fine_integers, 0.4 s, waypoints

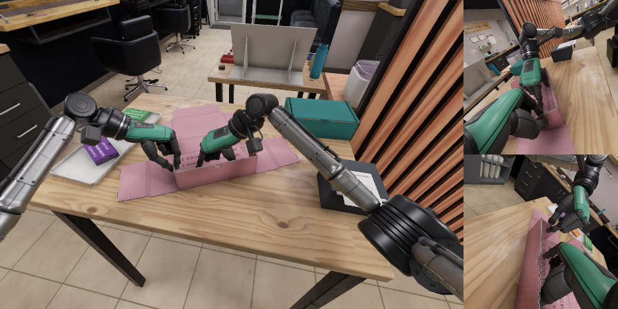R 542 -14 13, 2 0 -100, 15 99 0, 66, tips 14 -9 124, 11 99 125, 7 45 63, -10 43 56, -22 42 51. L 525 95 53, -17 -25 -95, -36 92 -18, 0, tips 17 -41 123, 17 -53 125, 7 -45 63, -10 -43 56, -22 -41 51. Base. Head -6 34. Camera 160 -9 433, 72 -9 -69, -10 -99 2
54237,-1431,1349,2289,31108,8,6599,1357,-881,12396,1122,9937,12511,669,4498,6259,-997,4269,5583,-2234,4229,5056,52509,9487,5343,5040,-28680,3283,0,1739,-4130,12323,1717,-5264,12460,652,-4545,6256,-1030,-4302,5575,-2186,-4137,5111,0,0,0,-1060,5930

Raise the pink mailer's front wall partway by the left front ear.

54084,-1690,-799,2155,31326,-22,5140,1523,440,12687,1434,9028,12816,667,4500,6249,-1005,4282,5577,-2202,4233,5042,50052,9052,6497,5281,-30250,3010,59,1810,-6328,11323,2116,-2962,11260,650,-4546,6246,-1065,-4251,5613,-2130,-4095,5128,6,10,4,-1056,5931
